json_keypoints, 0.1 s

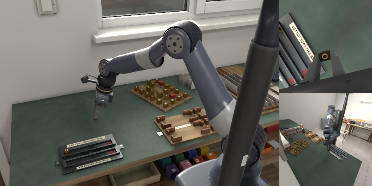R 517 364 99, 8 29 -95, 97 -25 0, 23. Base. Camera -387 526 728, 80 -32 -50, -36 -93 1
{"arm": {"points": [507.6, 329.0, 213.8, 496.2, 369.5, 99.4, 537.8, 358.7, 99.5]}, "base": [0.0, 0.0, 0.000]}

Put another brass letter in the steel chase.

{"arm": {"points": [471.6, 376.1, 213.5, 466.2, 413.8, 99.2, 486.1, 411.2, 99.2]}, "base": [-0.1, -0.2, 0.000]}
